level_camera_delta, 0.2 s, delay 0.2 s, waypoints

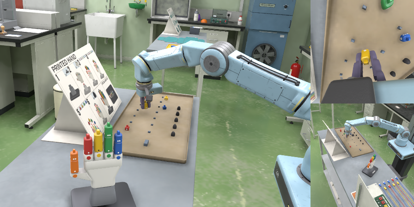R -16 491 1216, 4 99 14, 89 -10 45, 17. Base. Camera 1430, 2 37 93, 100 -7 0

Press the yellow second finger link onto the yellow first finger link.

R487457403498478500483 B500501500
